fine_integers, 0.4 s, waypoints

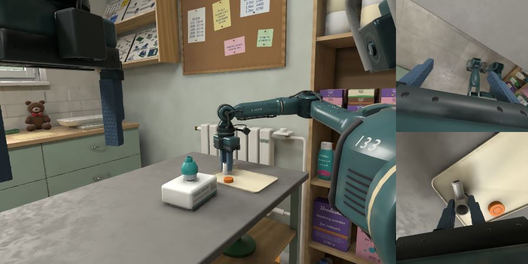R 500 -367 33, 0 1 -100, -81 59 0, 26. L 408 363 284, 0 0 -100, 0 -100 0, 110. Base. Camera 197 522 334, 42 -89 -17, -91 -42 -4
49975,-36736,3314,-14274,27937,85,2634,40808,36280,28436,-31402,9,-14,11000,0,0,0

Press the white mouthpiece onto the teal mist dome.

50253,-34575,9308,-12572,28706,69,48,40810,36282,28434,-31402,9,-14,11000,-18,-12,-1
